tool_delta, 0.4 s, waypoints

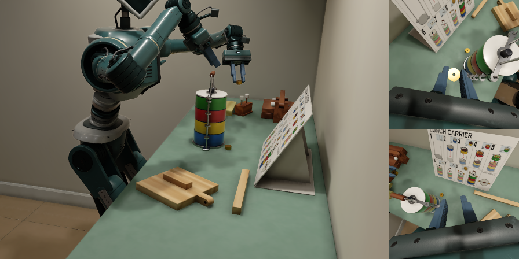R 72 233 1353, 57 80 19, 31 0 -95, 29. L 192 354 1675, 11 82 -56, -98 0 -19, 25. Base. Camera 590, 1 32 95, 100 -4 0

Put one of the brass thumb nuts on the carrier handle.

L519576482481501527476 B500500500
